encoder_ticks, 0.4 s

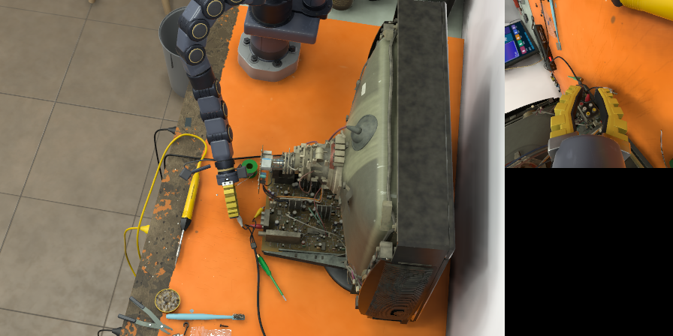R joints -1 21 28 29 123 12 78, 494 -1 53, 75 33 -58, -59 -6 -80, 20. Camera 1390 167 1752, -51 -7 -86, -18 98 2
2033,2284,2363,2373,3448,2188,2937,20

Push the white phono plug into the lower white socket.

2139,2294,2236,2351,3207,2203,3062,18
